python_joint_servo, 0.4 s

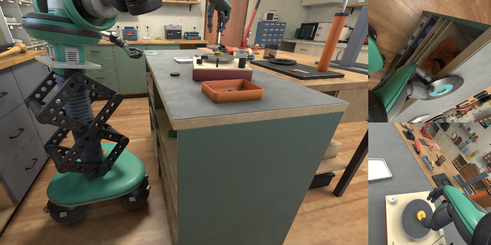R joints 110 97 -82 108 87 -72 13, 466 -466 1045, 0 1 -100, 100 -2 0, 51, tips 15 14 124, 23 80 125, 6 80 125, -10 40 66, -22 39 60. L joints 79 77 -93 95 130 -27 121, 588 302 864, 71 -70 -2, 2 -1 100, 0, tips 15 -40 124, 24 -51 126, 6 -53 124, -10 -40 58, -21 -40 53. Torso joints 215. Base. Camera -287 -991 1057, 64 60 -47, 69 -72 1
right.servo_j([1.922, 1.684, -1.429, 1.878, 1.519, -1.263, 0.229])
right.gripper.move(0.051)
right.move_thumb(0.015, 0.014, 0.124)
right.move_index(0.023, 0.080, 0.125)
right.move_middle(0.006, 0.080, 0.125)
right.move_ring(-0.010, 0.040, 0.066)
right.move_little(-0.022, 0.039, 0.060)
left.servo_j([1.382, 1.343, -1.615, 1.657, 2.267, -0.478, 2.105])
left.gripper.move(0.000)
left.move_thumb(0.015, -0.040, 0.124)
left.move_index(0.024, -0.051, 0.126)
left.move_middle(0.006, -0.053, 0.124)
left.move_ring(-0.010, -0.040, 0.058)
left.move_little(-0.021, -0.040, 0.053)
torso.move(0.215)
base.move(0.000, 0.000, 0.000)

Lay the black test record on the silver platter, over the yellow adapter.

right.move_thumb(0.015, 0.013, 0.124)
right.move_ring(-0.010, 0.041, 0.066)
right.move_little(-0.021, 0.039, 0.060)
left.servo_j([1.409, 1.361, -1.609, 1.679, 2.232, -0.500, 2.155])
left.move_thumb(0.017, -0.062, 0.115)
left.move_index(0.020, -0.039, 0.120)
left.move_middle(0.005, -0.045, 0.120)
left.move_ring(-0.011, -0.042, 0.057)
left.move_little(-0.021, -0.042, 0.051)
